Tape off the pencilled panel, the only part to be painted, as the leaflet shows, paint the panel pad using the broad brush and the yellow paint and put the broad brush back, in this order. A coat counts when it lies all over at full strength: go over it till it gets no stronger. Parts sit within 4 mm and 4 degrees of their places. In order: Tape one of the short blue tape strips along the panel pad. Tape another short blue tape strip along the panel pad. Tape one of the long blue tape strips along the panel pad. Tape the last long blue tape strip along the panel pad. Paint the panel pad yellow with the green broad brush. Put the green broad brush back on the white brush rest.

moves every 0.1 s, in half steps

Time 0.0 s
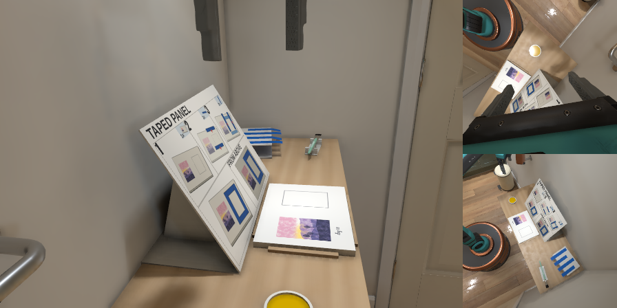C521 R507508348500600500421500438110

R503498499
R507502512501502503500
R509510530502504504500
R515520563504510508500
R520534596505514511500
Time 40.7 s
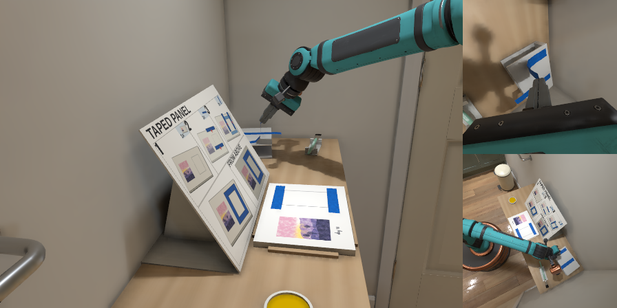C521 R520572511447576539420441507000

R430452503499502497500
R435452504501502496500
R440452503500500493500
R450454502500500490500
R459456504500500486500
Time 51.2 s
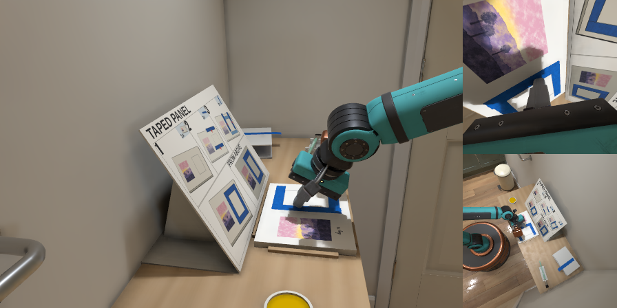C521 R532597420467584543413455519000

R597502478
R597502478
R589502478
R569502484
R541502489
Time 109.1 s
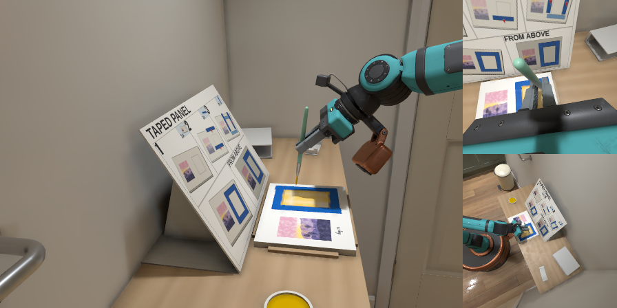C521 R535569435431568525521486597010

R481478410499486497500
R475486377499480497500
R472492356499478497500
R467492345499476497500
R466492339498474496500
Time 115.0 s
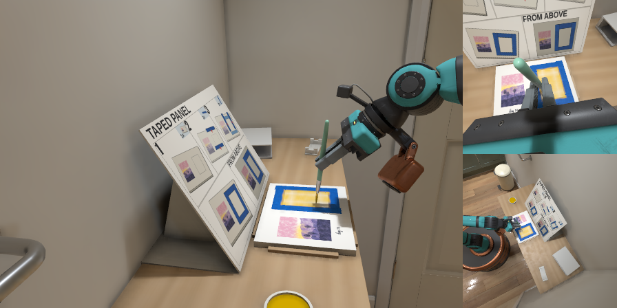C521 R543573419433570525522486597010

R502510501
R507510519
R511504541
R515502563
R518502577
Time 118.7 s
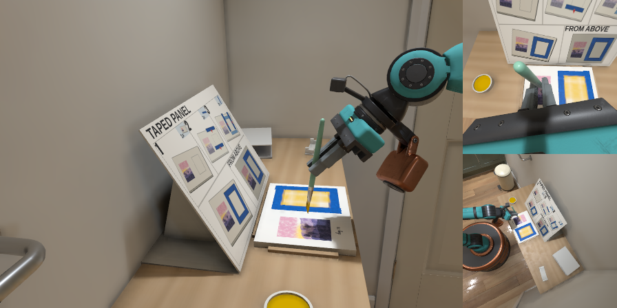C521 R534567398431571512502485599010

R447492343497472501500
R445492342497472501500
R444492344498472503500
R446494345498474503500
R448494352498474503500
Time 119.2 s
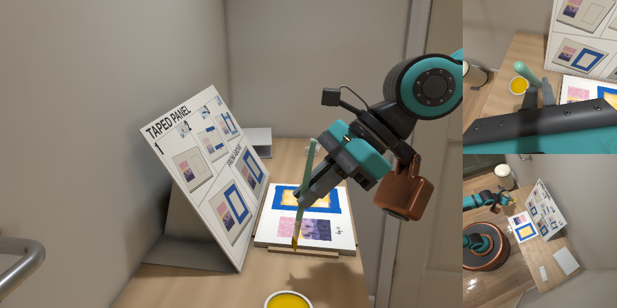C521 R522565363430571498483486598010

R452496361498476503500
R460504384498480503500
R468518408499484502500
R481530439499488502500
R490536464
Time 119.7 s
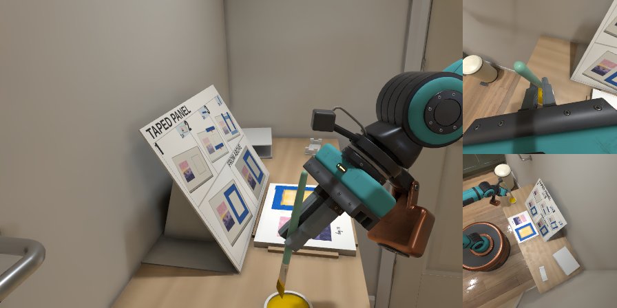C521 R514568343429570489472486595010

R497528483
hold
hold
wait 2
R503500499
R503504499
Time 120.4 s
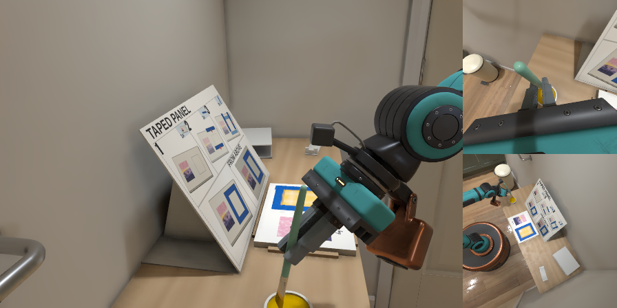C521 R514571342429570488471486595010

R501508498
R501510498
R501512498
R503512499
R503514499
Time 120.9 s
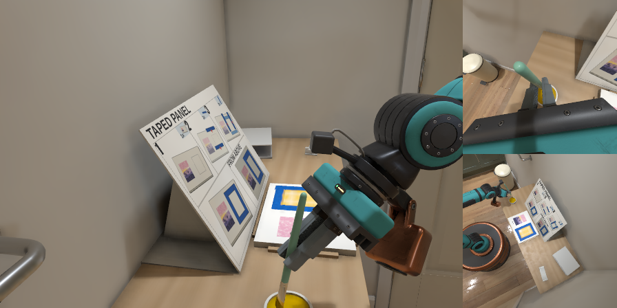C521 R514574342429570488471486595010

R501514498
R501514498
R501512498
R501498498
hold
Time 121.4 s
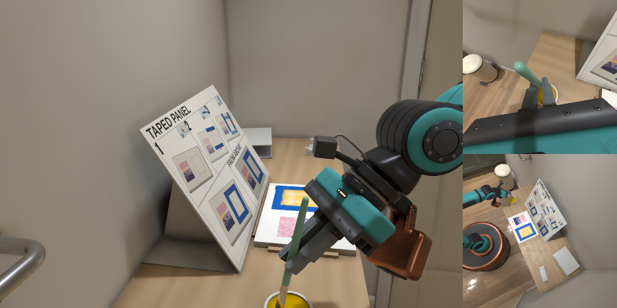C521 R514575342429569488471486595010

hold
hold
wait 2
R505478513500502500500
R512460532500506500500
R528458570500514500500
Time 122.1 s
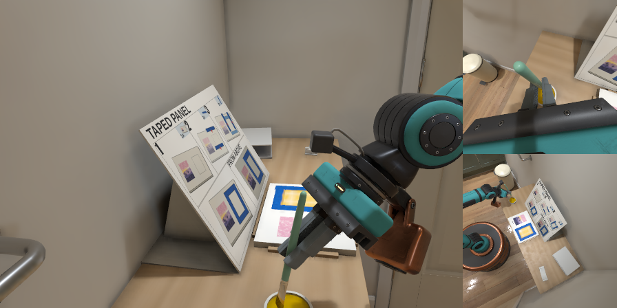C521 R515573344429570489472487595010

R540472605502522501500
R550490630502528501500
R553496642502530501500
R554500645501532498500
R556498646501532498500
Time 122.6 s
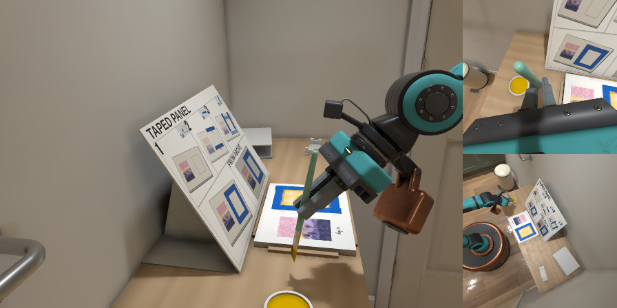C521 R524569369428569501488487598010

R556498646501534498500
R556498646503534499500
R556500646502534501500
R554500645503532499500
R552504634501530498500
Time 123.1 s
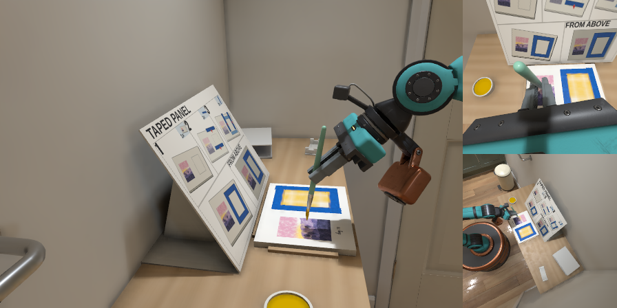C521 R535569399430569517510487599010

R546508621501524498500
R537518595500518500500
R528526572
R519522544503506499500
hold
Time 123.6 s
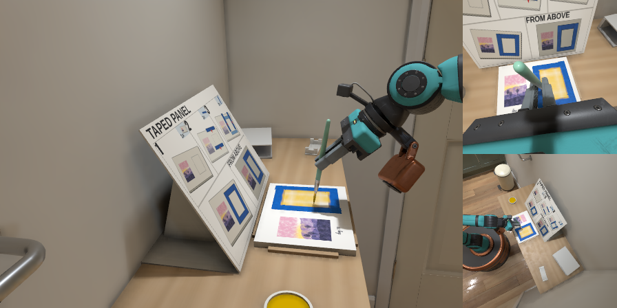C521 R543573418433570525521487597010

hold
hold
hold
R500504500
R501510503
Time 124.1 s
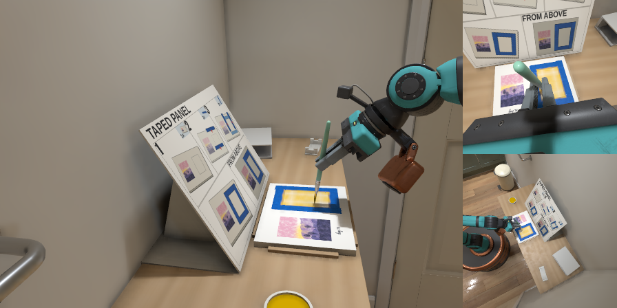C521 R543574419433570526522486596010

R505510521
R509504540
R515502563500500500500
R518502577
R518502577
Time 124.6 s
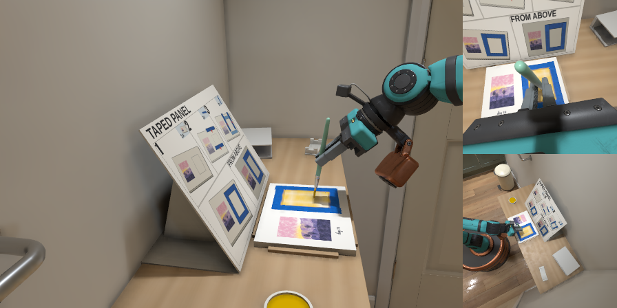C521 R545575429432569524521487597010

R517502564
R509502523
R501502477
R492502437
R486502413
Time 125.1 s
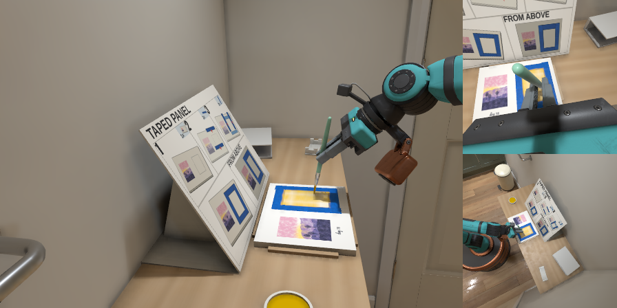C521 R546575429433569527523485596010

R482502408
R484502424
R496502463
R508502513
R516502554
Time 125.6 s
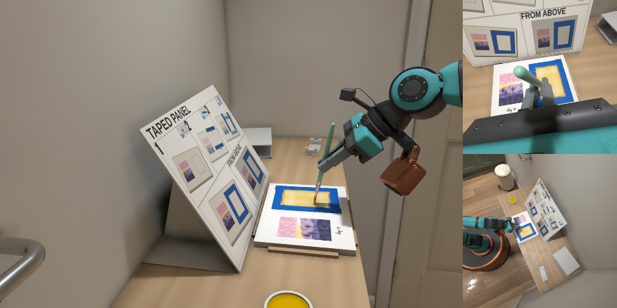C521 R545575420432569525522486597010

R521502577
R521502584
R519500576
R512488549
R506476523
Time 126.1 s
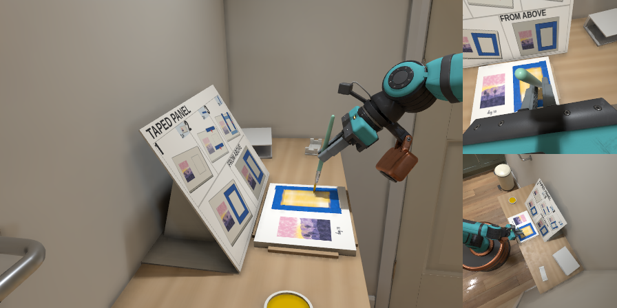C521 R548574434433570525522487597010

hold
R501482498
hold
hold
hold
R499500497498502489500
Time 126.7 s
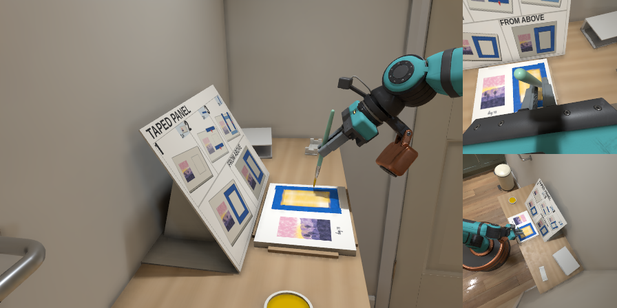C521 R548572435433570525522486597010

R499504497496504478500
R499510497493504471500
R499514497494504474500
R499516497495502482500
R499514494
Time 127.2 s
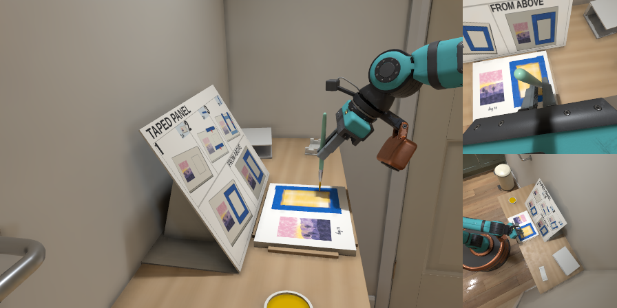C521 R548574434445580524522486597010

R496508478
R493506457
R487506433498500499500
R484506419
R482506420
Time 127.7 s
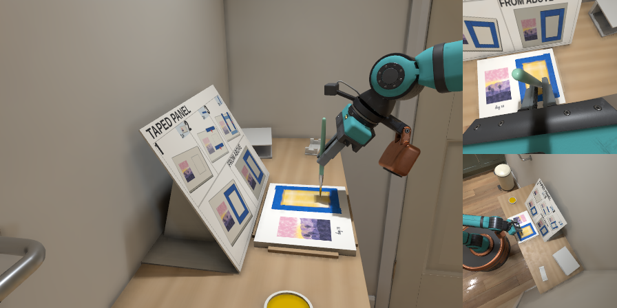C521 R546575426447581526522484596011

R485504432
R496504471
R509504516
R518504558
R523504583
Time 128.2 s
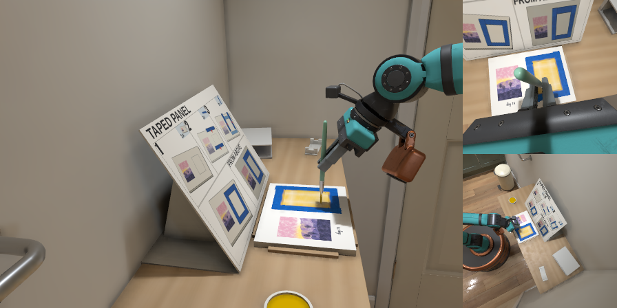C521 R545575422446581523522488597010

R523504591
R519504576
R510504531
R502502482
R493502439
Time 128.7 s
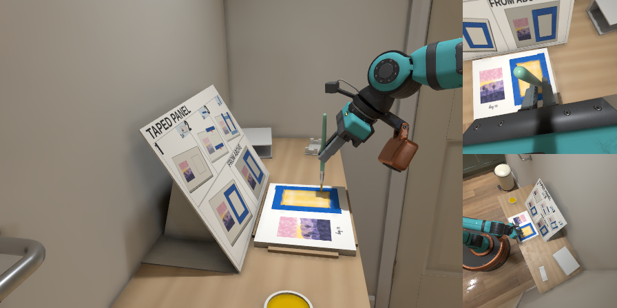C521 R548575434446581523522488597010

R488502414
R484502409
R485502422
R496500466
R508500513
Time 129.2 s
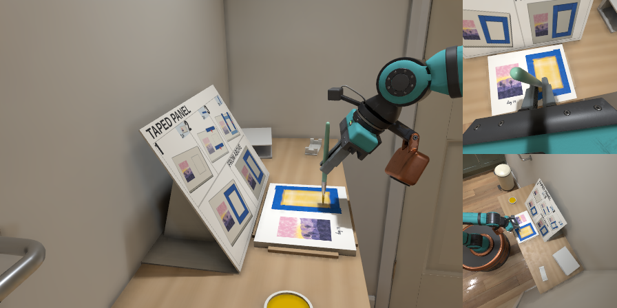C521 R546576418447581525523485596010

R518500556
R522500578
R522500582
R518498573
R512486547
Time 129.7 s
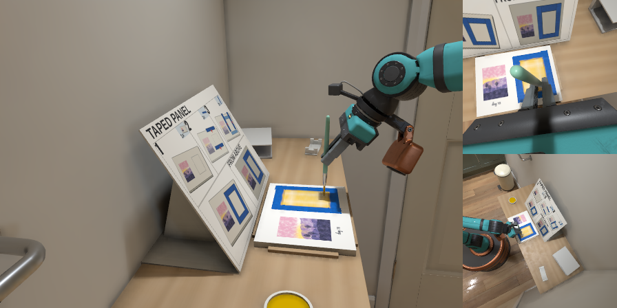C521 R549576432446581523522487597010

R507474522
R502474504
hold
R499494497
hold
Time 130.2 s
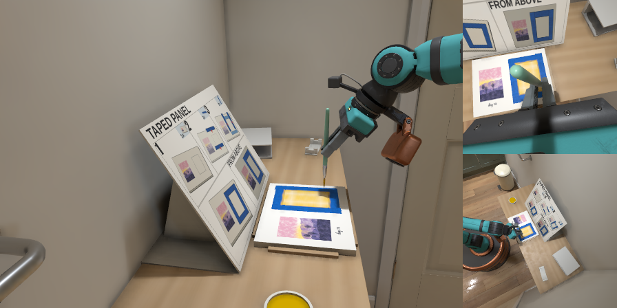C521 R550573435447581524522486597010

hold
hold
R503482502501498498500
R505468511505496496500
R508464534513490485500
R511476558522484474500
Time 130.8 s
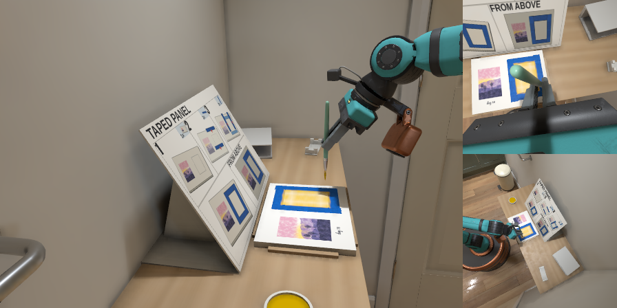C521 R551568437450583525518481597010

R515496585532478464500
R518510602538472458500
R523518609541470453500
R522522614542468449500
R522522614540468445500
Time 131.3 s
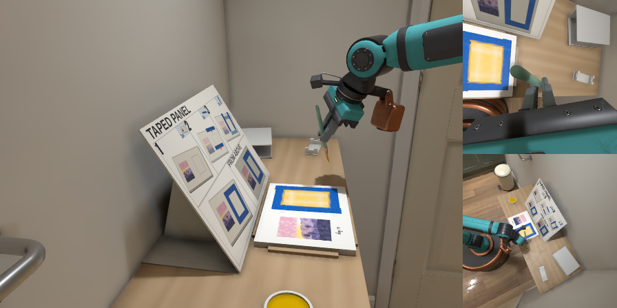C521 R554571459470587539487456589010

R522520614538468444500
R524520615535468444500
R524520615534468443500
R524520615530468441500
R522518614529468440500
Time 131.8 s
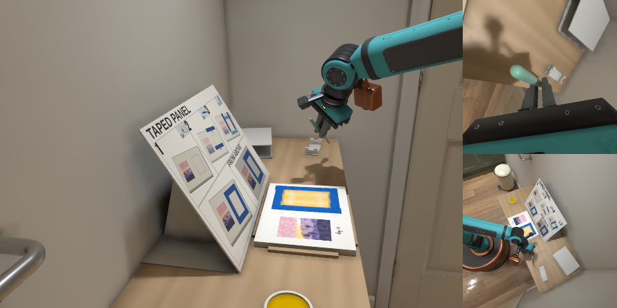C521 R559576483494583555448451570010

R522516614525470437500
R522518614524470436500
R522518614522472435500
R520518613520472434500
R520518610518474435500
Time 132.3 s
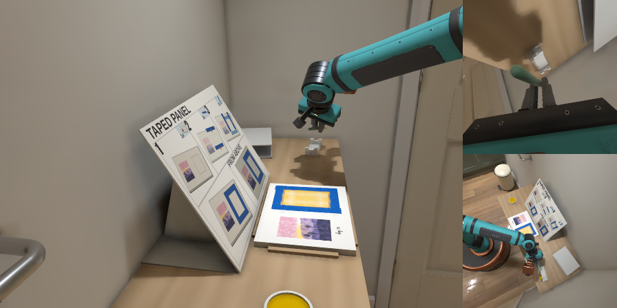C521 R563580507517571568417473549010

R519522604517476436500
R515534588513482446500
R510546567511486459500
R506552541507492476500
R503550521503494488500
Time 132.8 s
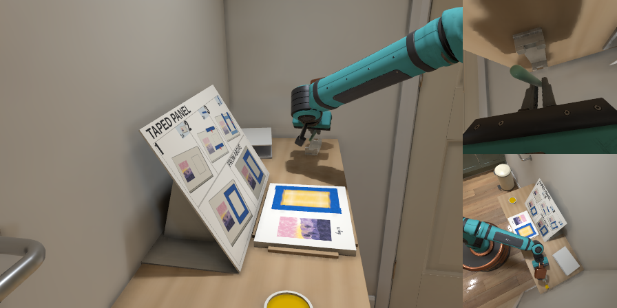C521 R566588522530559575407499538010

R501534506
hold
hold
R500498500
hold
hold
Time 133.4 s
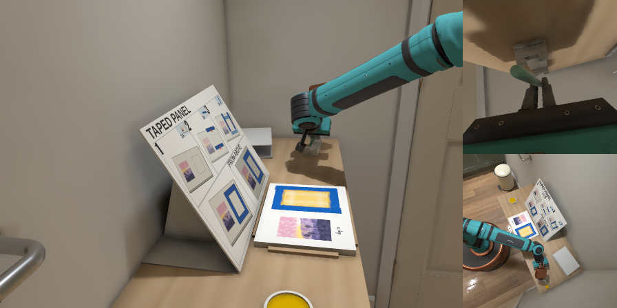C521 R566592523530558576407500537010

R501498498
hold
R499508497
R497516498
R497526498
R497526498
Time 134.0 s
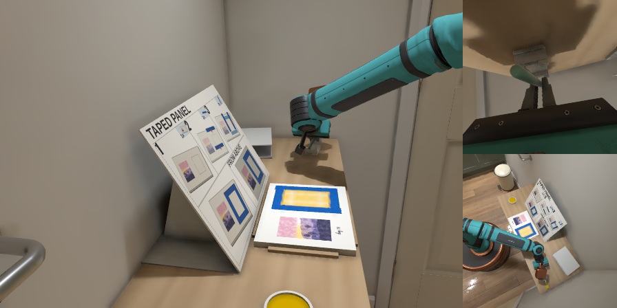C521 R565594523530558576407500537010

R499522497
R501516498
R501508498
R501502498501500498510
R501500498501500498509
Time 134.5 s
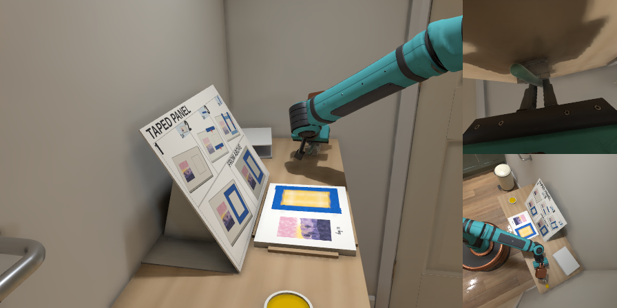C521 R565598523530558576407500537020

hold
hold
hold
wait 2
R501480498
R501460498499500502515
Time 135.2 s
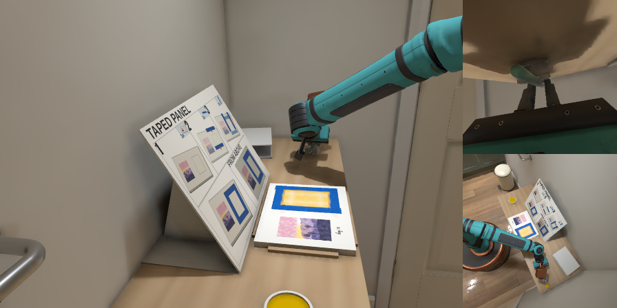C521 R565597523530558576407500537019

R501434498
R504418493500500500536
R512410475
R524408454500500500520
R535414434
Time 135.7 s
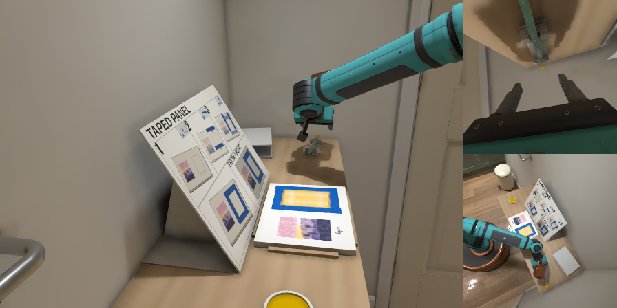C521 R567580518530558576407500537075

R538424426500500500508
R535442434
R525458449
R515476471
R507488486
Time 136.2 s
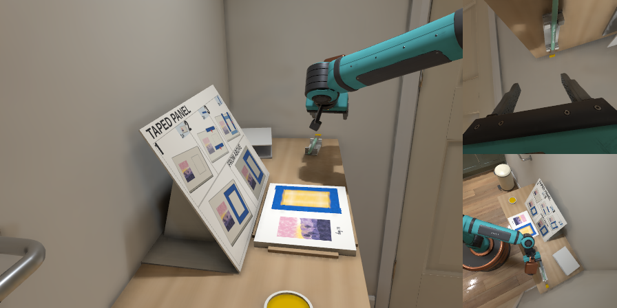C521 R573570507530558576407500537082

hold
hold
hold
hold
hold
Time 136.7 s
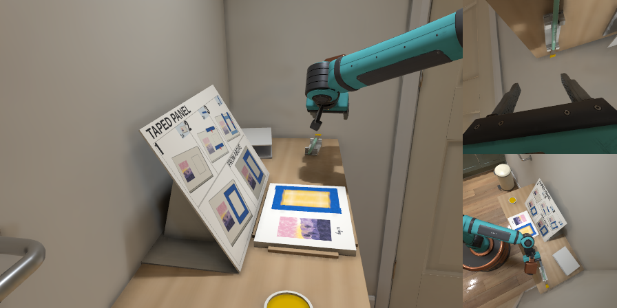C521 R573570507530558576407500537082

hold
hold
hold
hold
hold
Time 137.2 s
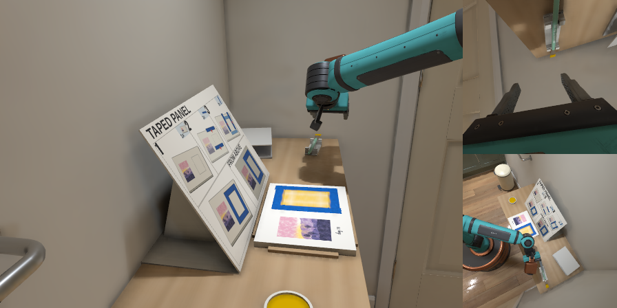C521 R573570507530558576407500537082

done
